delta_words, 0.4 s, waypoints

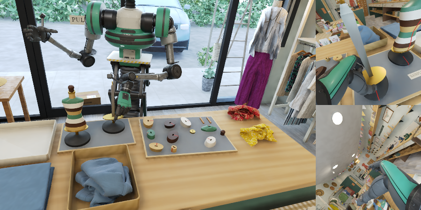R -529 221 1078, 79 -17 -58, -61 -22 -76, 96, tips 15 -12 123, 21 106 124, 4 106 125, -13 107 122, -28 104 102. L -184 612 974, -40 91 -12, -29 0 96, 36, tips 16 -10 124, 15 -78 125, 6 -45 62, -10 -43 56, -22 -42 51. Base. Camera 697, 3 48 88, 100 -7 0

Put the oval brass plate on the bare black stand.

R right 0 L right 1 down 1 tipleft 1 open 2t500502500i500499500m500500500r500500500l500500500 B500500500
